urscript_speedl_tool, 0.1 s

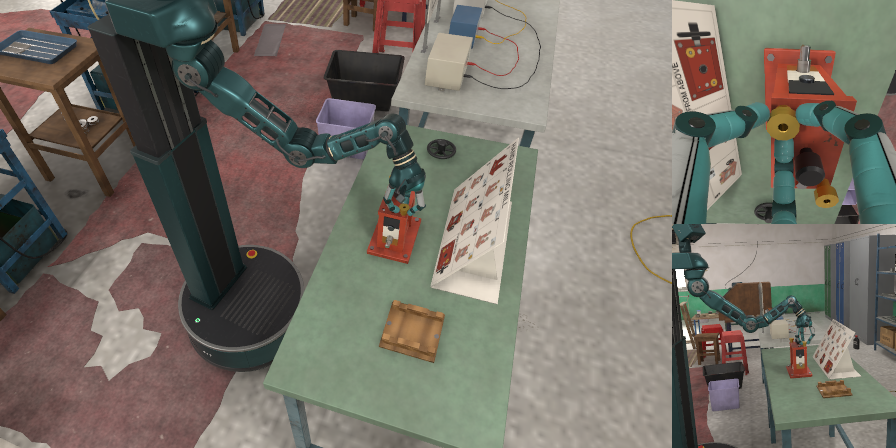R 166 1027 967, 0 100 0, -69 0 73, 27, tips 0 -23 152, 18 10 152, -18 10 153. Base. Camera 1233, -2 75 66, 100 2 0

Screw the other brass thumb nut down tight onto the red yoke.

speedl(in_tool([-0.003, 0.004, 0.002, -0.03, -0.08, 1.54]), a=5)
rq_move(241)
set_thumb([0.000, 0.062, -0.025])
set_index([-0.082, -0.051, -0.042])
set_middle([0.083, -0.042, -0.041])
set_base([0.000, 0.000, 0.00])
